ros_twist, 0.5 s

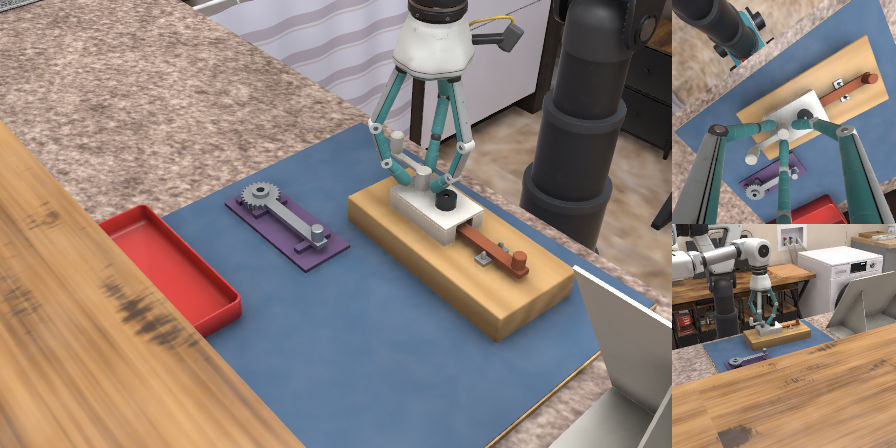R 395 48 97, 0 0 -100, 89 46 0, 28, tips 0 -21 200, 17 10 199, -18 10 200. Camera 927 555 636, -47 -60 -64, -78 63 -1

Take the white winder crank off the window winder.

twist: {linear: {x: -0.002, y: 0.002, z: 0.003}, angular: {x: 0.00, y: 0.00, z: 0.00}}
gripper: {position: 0.023}
thumb: {thumb_x: 0.000, thumb_y: 0.010, thumb_z: -0.002}
index: {index_x: -0.004, index_y: -0.004, index_z: -0.001}
middle: {middle_x: 0.006, middle_y: -0.004, middle_z: -0.001}
